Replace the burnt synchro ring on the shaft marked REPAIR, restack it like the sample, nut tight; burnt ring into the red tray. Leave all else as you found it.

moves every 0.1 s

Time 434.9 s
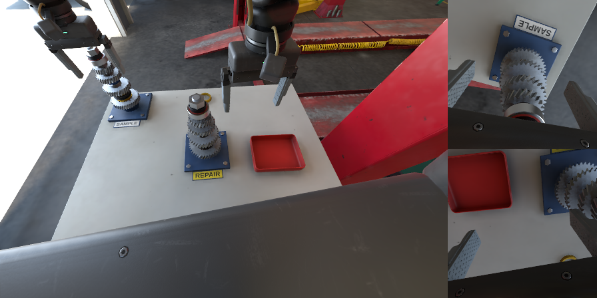C561 R515565314500600500401500484110e570465290 L407570355500600500401500484110e394495293

hold
R500498500 L500498500
R500493500e500493500 L500493500e500493500
R500486500e500486501 L500486500e500486500
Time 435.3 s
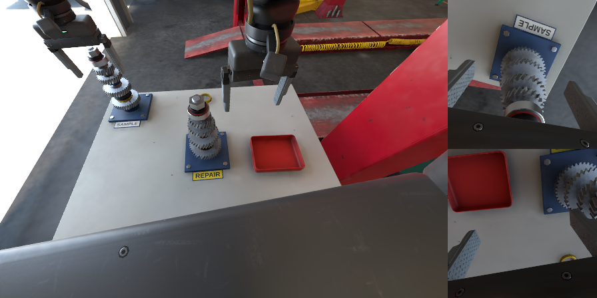C561 R515564314500600500401500484110e571466290 L407570355500600500401500484110e394495293

R500480500e500480501 L500480500e500480500
R500476499e501478498 L500476499e501477500
R500473500e501477497 L500473500e502476499
R500476500e501478499 L500476500e501478500
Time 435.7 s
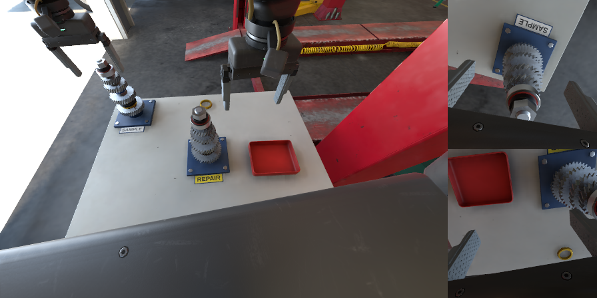C561 R515563315500600500401500484110e571466290 L407569355500600500401500484110e395495293

R500477500e501478499 L500476500e501478500
R500479500e500479500 L500479500e500479500
R500479500e500479500 L501479500e500479500
R500479499e500479500 L501479499e499479500
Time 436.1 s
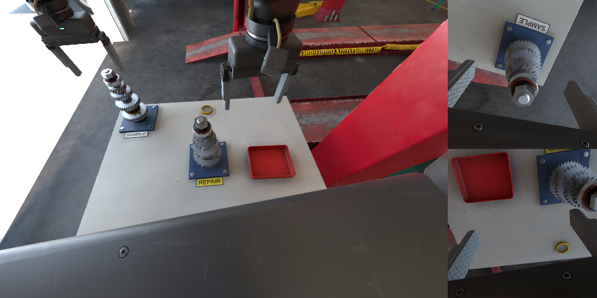C561 R515563315500600500401500484110e571466289 L407568355500600500401500484110e395495293

R500479499e500479500 L500479500e500479500
R500480500e500479500 L500480500e500479500
R500480500e500479500 L500479500e500479500
R500480500e500479501 L500479500e499479500
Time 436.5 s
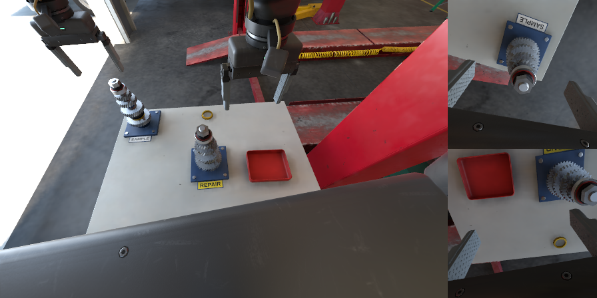C561 R515563314500600500401500484110e571466289 L407568355500600500401500484110e395495293

R500479500e500479501 L500479500e499479500
R500480500e500479501 L500481500e499480500
R500484500e498480503 L500485500e498482501
R501491500e498486503 L500491500e497488501
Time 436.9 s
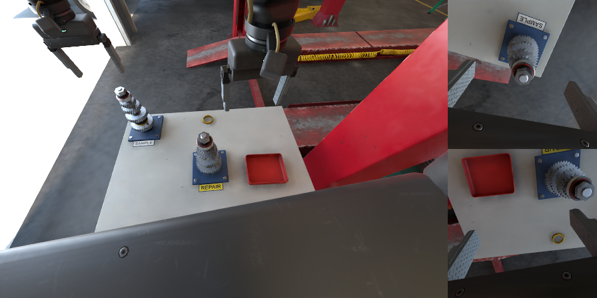C561 R515564315500600500401500484110e570466290 L407570355500600500401500484110e394495293

hold
R500500500
hold
hold
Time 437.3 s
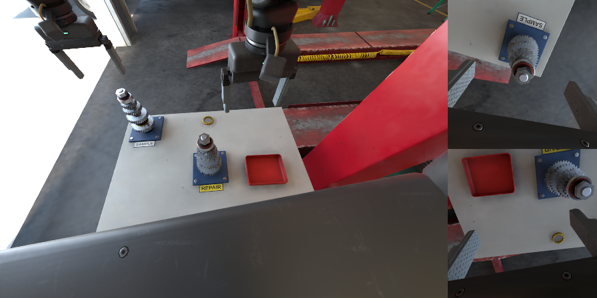C561 R515565314500600500401500484110e570465290 L407571355500600500401500484110e394495293

L500499499
hold
B494500493
B482500480
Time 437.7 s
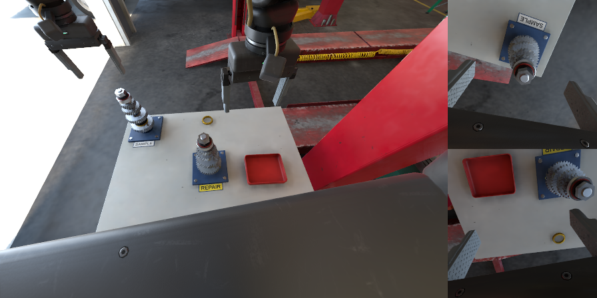C561 R515565314500600500401500484110e570465291 L407571355500600500401500484110e394495292

L502498498 B469501464
R504498494 B457502450
L506494495 B448503441
B441503434
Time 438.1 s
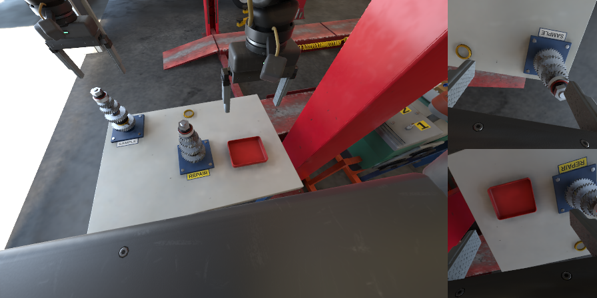C561 R515565314500600500401500484110e567465295 L407570355500600500401500484110e391495294

R500499499 L500500499 B437504430
B438504431
B441504434
B447503441
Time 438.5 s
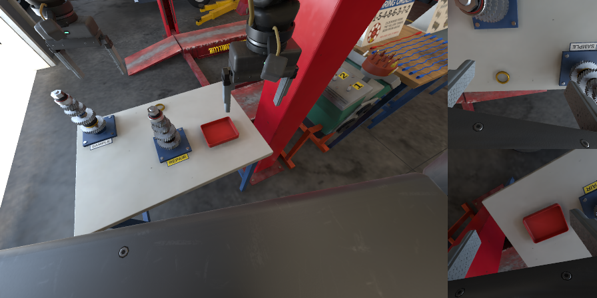C561 R515565315500600500401500484110e568465295 L407570355500600500401500484110e392495294

B456502452
B467501465
R496501503 L496503503 B480501478
L495503503
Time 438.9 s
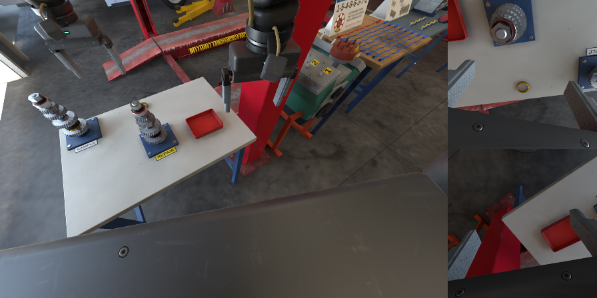C560 R515565315500600500401500484110e570465292 L407570355500600500401500484110e394495295

hold
R498501504 L498502503
hold
hold
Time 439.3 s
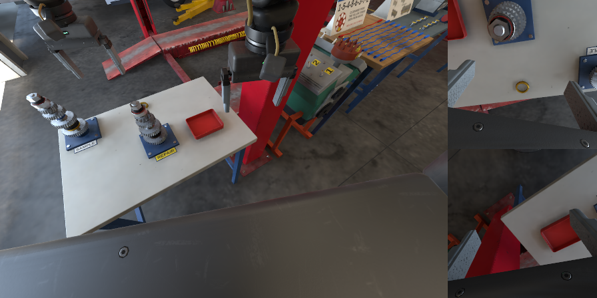C561 R515565314500600500401500484110e570465290 L407571355500600500401500484110e394495293

hold
hold
hold
L500501501500506500460
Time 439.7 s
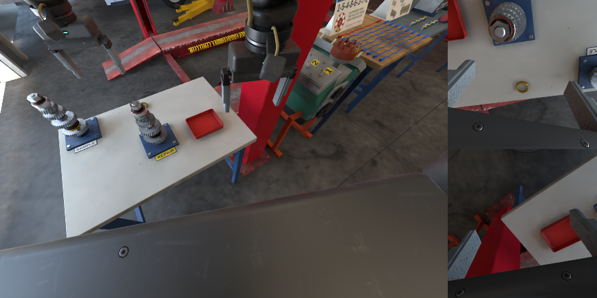C561 R515565314500600500401500484110e570465290 L407570355500600500401500484110e394495293

L502501500500514500460
L503502498500525500460
L504503498500535500463
L505504499500543500500
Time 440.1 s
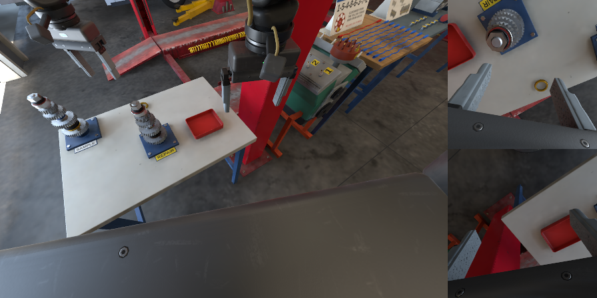C561 R515565315500600500401500484110e570465291 L408572355500600500403500525066e395494293

L505504499500548500500
L505504498500550500500e501498499
L506504498500551500500e498502500
L506505498500551500500e497504502
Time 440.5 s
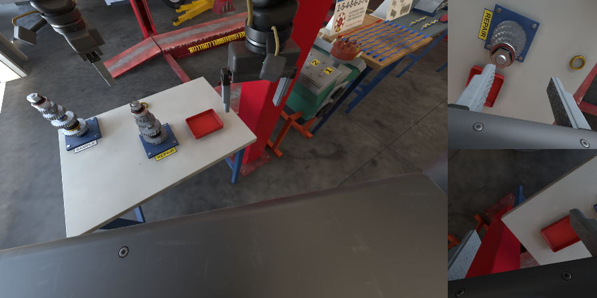C561 R515565315500600500401500484110e570465291 L411573354500600500443500582065e395493293

L505505498500552500500e499502501
L505505499500552500500e499501500
L506505499500552500500e500501501
L506504498500551500500e498503502
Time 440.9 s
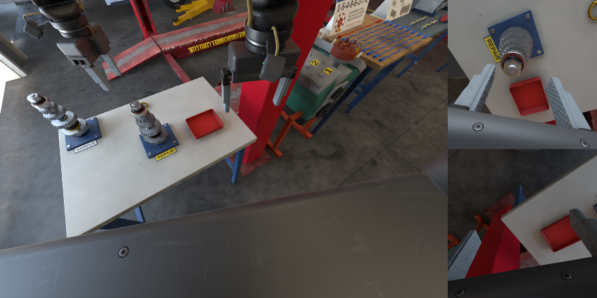C561 R515565315500600500401500484110e570465291 L413576353500600500514500599065e395494293

L506505498500551500500e499502501
L505505498500551500500e499503501
L505505498500552500500e499502501
L506504498500551500500e498503502
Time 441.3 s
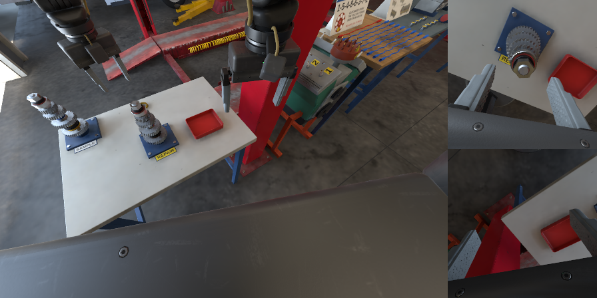C561 R515565315500600500401500484110e570465290 L415578352500600500577500563065e394495294

L506504499500551500500e500502502
L506505499500551500500e500503502
L506505499500551500500
L505505498500552499500e499502501
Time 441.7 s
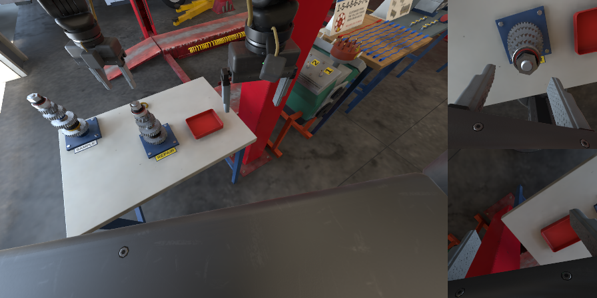C561 R515565315500600500401500484110e570465291 L417580352500600500600500496065e395496294

L505504498500552500500e500501501
L505504498500552500500e498504502
L506504499500551500500e501502502
L506505498500551500500e499504502
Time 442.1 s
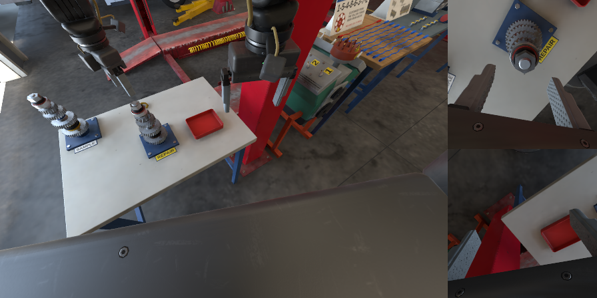C561 R515565315500600500401500484110e570465291 L420582351500600500571500429065e394497295

L506505498500550500500e501501501
L505505498500546499500e499503502
L504504499500540500500e499503502
L503503499500530500500e500502502
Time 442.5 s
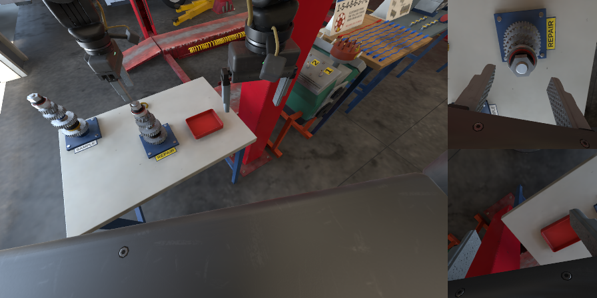C561 R515565315500600500401500484110e570465291 L422584351500600500516500401065e394498296

L502501500500520500500
L501500500500510500500
hold
L500500499
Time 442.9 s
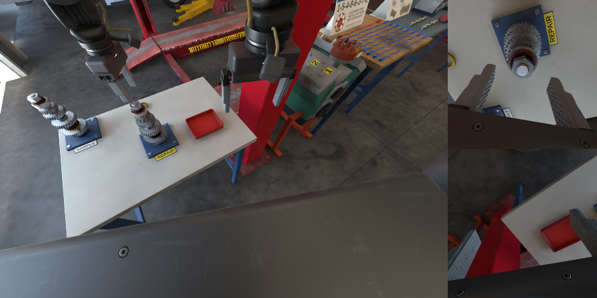C561 R515565315500600500401500484110e570465291 L422584351500600500503500400065e395498296

hold
hold
L498506500500500500485
L497513499500501500500
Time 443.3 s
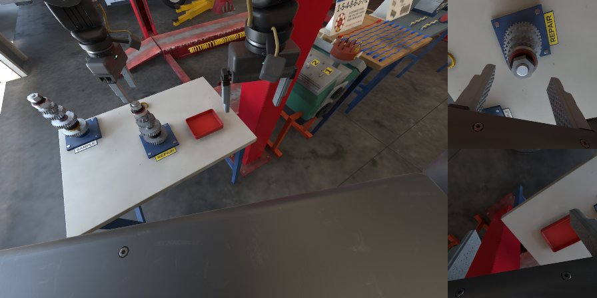C561 R515565315500600500401500484110e570465291 L421586351500600500503500400065e394498296

L496519499500502500500
L495520499500502500500e492515505
L496519499e491517506
L498516500500501500500e492516505
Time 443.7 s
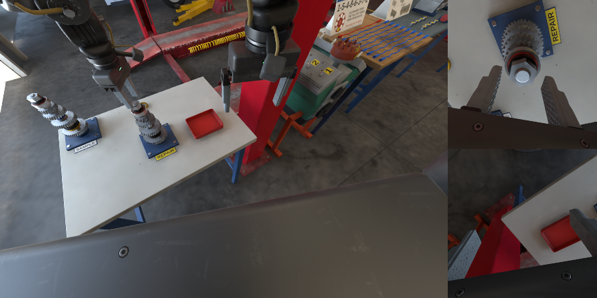C561 R515565315500600500401500484110e570465290 L420593350500600500501500400050e391504298

L500513500
L501512500
L501507500
hold
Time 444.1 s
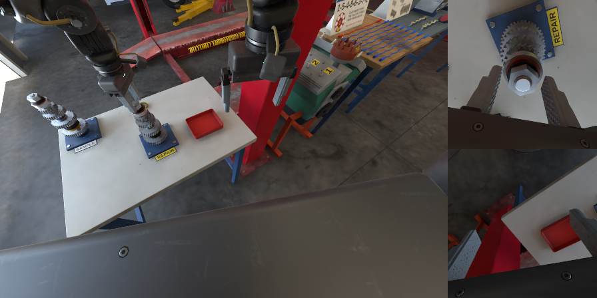C561 R515565315500600500401500484110e570465290 L420597350500600500500500400050e390507299

hold
L500500499500500500460
L500500499500500500460
L500499500500500500460
L500499500500500500462
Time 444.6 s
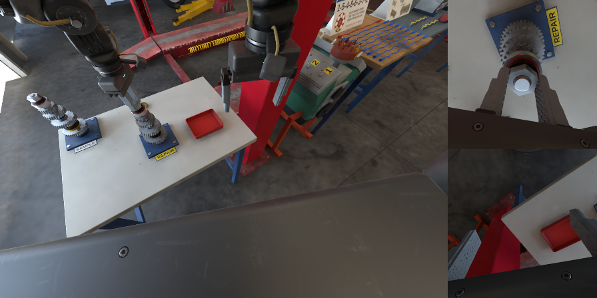C561 R515565315500600500401500484110e570465291 L420597350500600500501500400032e390507299

hold
hold
hold
hold
L500499501500480500500
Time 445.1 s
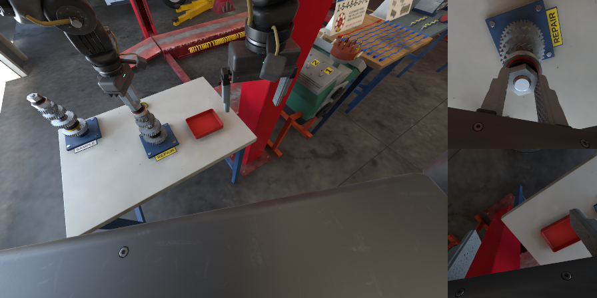C561 R515565315500600500401500484110e570465291 L420597350500600500503500400031e390507299

L500499501500458500500
L500499501500446500500
L500499501500445500500
L500499500500446500500e497505501
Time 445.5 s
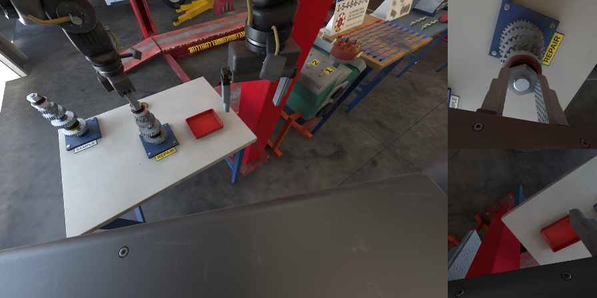C561 R515565315500600500401500484110e570465290 L420597350500600500569500428031e388511300

L500499500500446500500e499499499
L500499500500446500500
L500499500500447500500e500500500
L500499500500446500500e501498499
